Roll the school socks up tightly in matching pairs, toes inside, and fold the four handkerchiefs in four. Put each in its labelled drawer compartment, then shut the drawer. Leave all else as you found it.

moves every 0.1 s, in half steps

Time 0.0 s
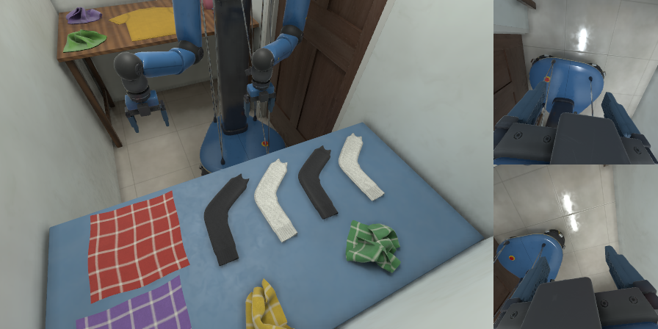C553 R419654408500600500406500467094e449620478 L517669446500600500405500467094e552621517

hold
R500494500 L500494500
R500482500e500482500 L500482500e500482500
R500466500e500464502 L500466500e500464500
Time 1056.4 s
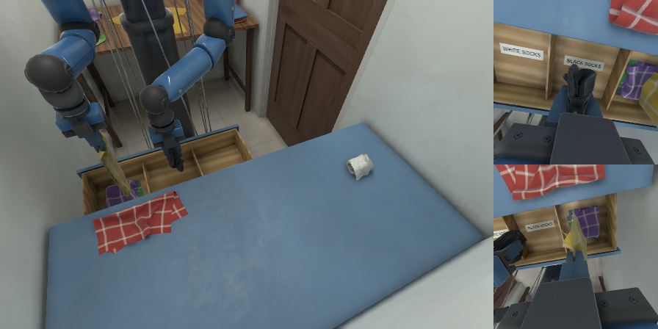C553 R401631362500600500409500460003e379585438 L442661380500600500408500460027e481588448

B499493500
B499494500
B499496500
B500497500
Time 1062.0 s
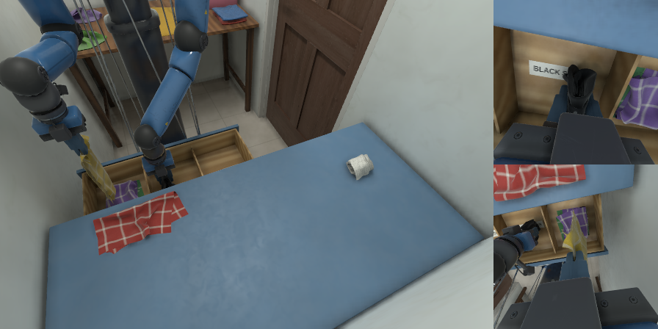C553 R389631359500600500409500460003e367585434 L430691375500600500408500460027e462586431

L516518507
L518518508
L516516509
L516516509
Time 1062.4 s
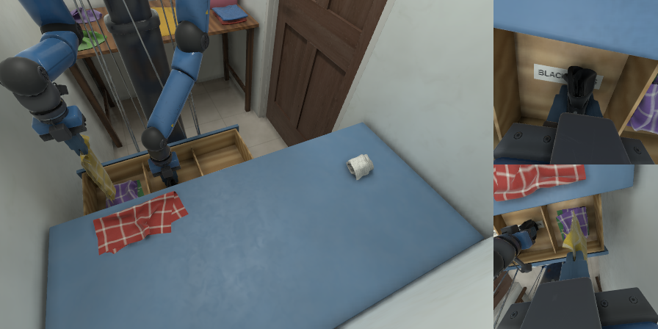C553 R389631359500600500409500460003e367585434 L433695376500600500408500460027e462586431

L517516510
L517514510
L518512508
L518512508
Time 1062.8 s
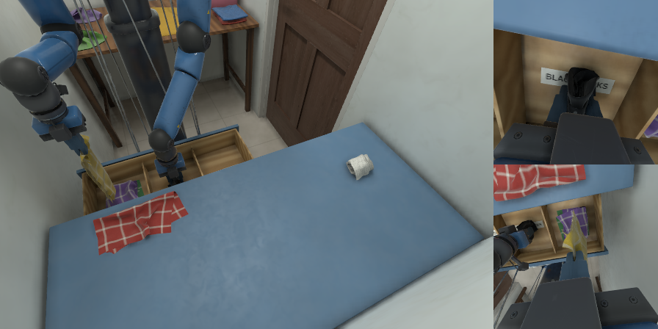C553 R389631359500600500409500460003e367585434 L437698378500600500408500460027e463586432

L517510510
L516506509
L513504506
L509504504
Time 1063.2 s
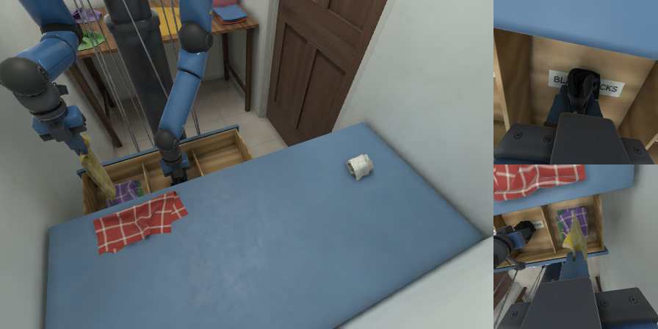C553 R389631359500600500409500460003e367585434 L441700380500600500408500460027e465586433

hold
hold
hold
L500500500500500500506
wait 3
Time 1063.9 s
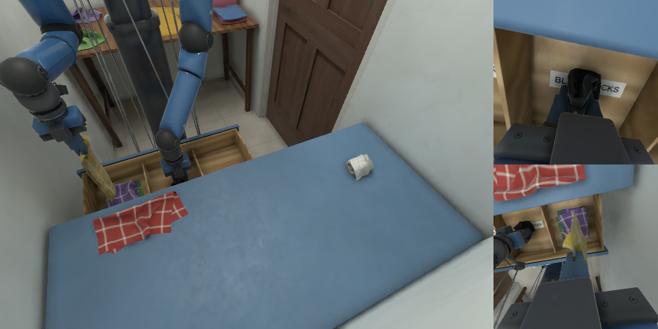C553 R389631359500600500409500460003e367585434 L441700380500600500408500460028e465586433

hold
hold
L500500500500500500506
hold
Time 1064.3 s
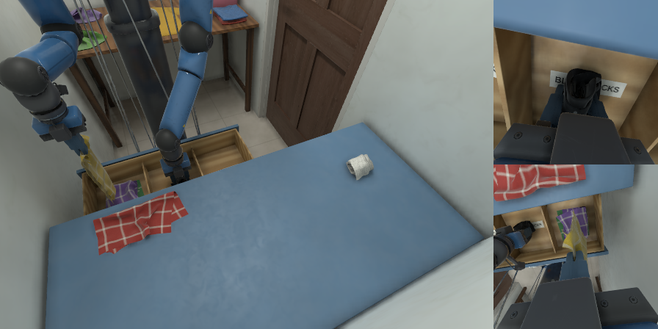C553 R389631359500600500409500460003e367585434 L441700380500600500408500460039e465586433

L500498500500500500506
hold
L499500502500500500507
hold
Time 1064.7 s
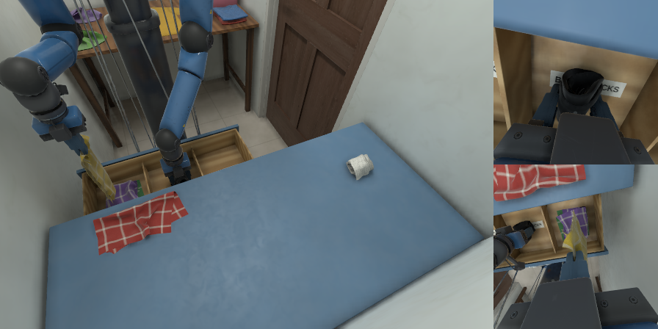C553 R389631359500600500409500460003e367585434 L441700380500600500408500460052e465586433

L500500500500500500508
hold
L500500500500500500508
hold
